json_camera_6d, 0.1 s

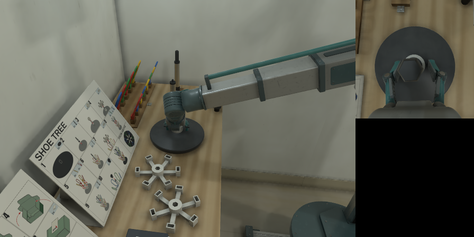R -2 35 1144, 5 36 93, 100 4 -7, 64. Base. Camera 749, -1 -81 -59
{"arm": {"position": [-0.002, 0.035, 1.144], "rotation": [0.057, -0.933, 0.355, 0.997, 0.036, -0.067], "gripper": 0.064}, "base": [0.000, 0.000, 0.000]}

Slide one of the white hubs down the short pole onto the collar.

{"arm": {"position": [-0.003, 0.033, 1.139], "rotation": [0.058, -0.933, 0.355, 0.997, 0.036, -0.067], "gripper": 0.064}, "base": [0.000, 0.000, 0.000]}
